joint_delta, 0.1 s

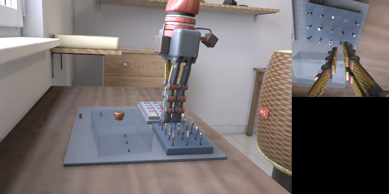R joints -23 21 34 100 1 22 -4, 505 205 89, 4 3 -100, -44 90 1, 13. Torso joints 251. Camera 546 726 251, 2 -97 -24, -100 -4 6

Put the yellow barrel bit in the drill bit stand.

R501504504499504489496500
